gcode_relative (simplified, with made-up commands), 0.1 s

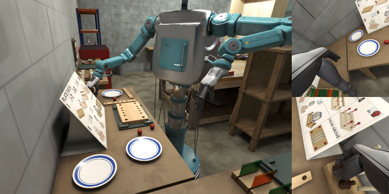R 487 -369 67, 0 0 -100, 100 6 0, 16, tips 15 31 125, 24 61 126, 7 63 126. L 402 369 242, 0 0 -100, -100 0 0, 96, tips 15 12 123, 21 -106 124, 4 -106 125. Base. Camera 1000 613 516, -67 -63 -39, -69 72 1

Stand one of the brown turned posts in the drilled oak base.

T1 G91 G1 X0.0 Y0.0 Z0.0 A0.0 B0.0 C0.0 S0.0
T1 M100 (thumb) 0.8 2.8 -1.2
T1 M100 (index) 0.1 -1.2 0.1
T1 M100 (middle) 0.2 -1.6 -0.3
